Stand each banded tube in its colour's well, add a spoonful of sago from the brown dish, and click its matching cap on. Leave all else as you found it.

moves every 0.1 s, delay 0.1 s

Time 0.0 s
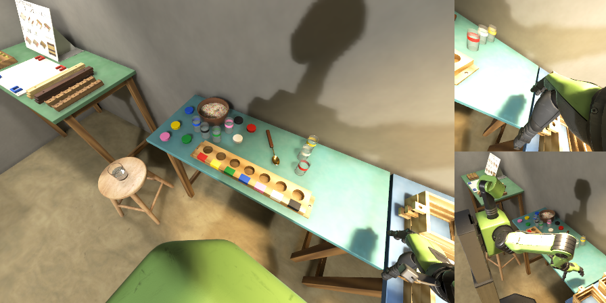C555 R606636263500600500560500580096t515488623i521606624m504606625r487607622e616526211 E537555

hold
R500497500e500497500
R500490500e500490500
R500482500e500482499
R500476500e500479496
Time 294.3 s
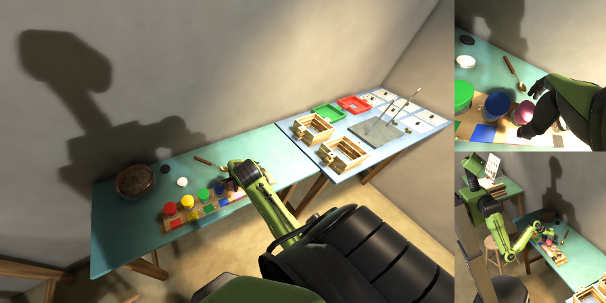C549 R505656348501600500486500599072t515502624i524590625m507590625r490540564e553636272 E470549

hold
R500499500r500500501
hold
R500498500
R500497500
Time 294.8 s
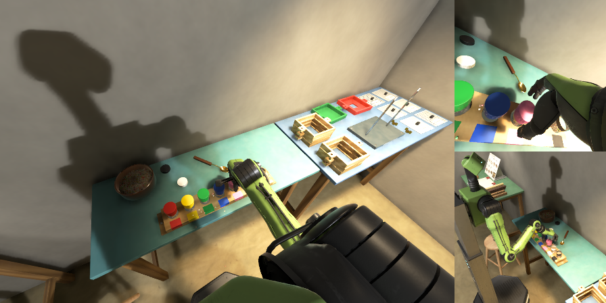C549 R505655348501600500486500599072t515503624i524590625m507590625r490540566e553636272 E470549

R500490500500501500500
R499484500
R494482501500500500500
R488485502500497500500
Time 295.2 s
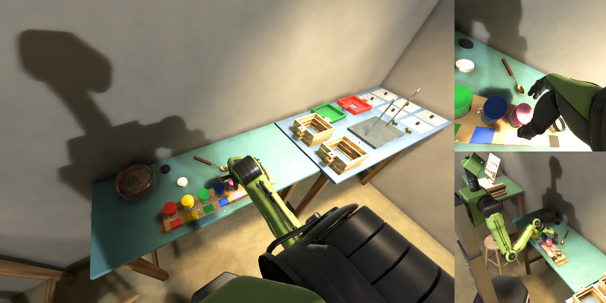C549 R505651348501600500487500599072t515503624i524590625m507590625r490540566e552636274 E470549

R475491504500491500500
R463497506500485500500
R452499507500481500500
R445500508500480500500
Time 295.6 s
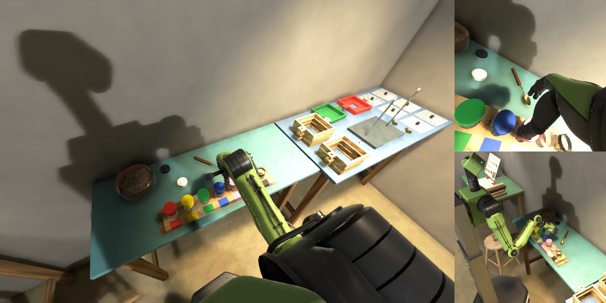C549 R490647350501600500468500595072t515503624i524590625m507590625r490540566e536637277 E470549

R441500509500480501500
R441500509500480501500
R442500508500481500500
R443501508500483501500
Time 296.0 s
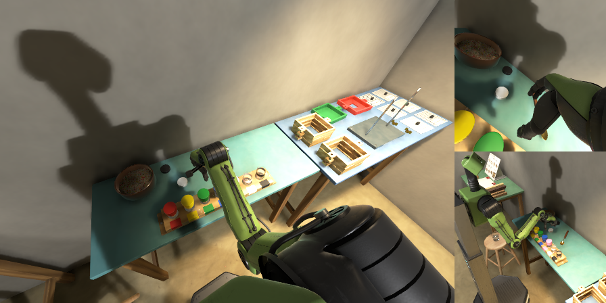C549 R469648353501600500445500583072t515503624i524590625m507590625r490540566e519635280 E470549

R448506507499486500500
R458512506497490500500
R473520504496495499500
R487527502497499499500
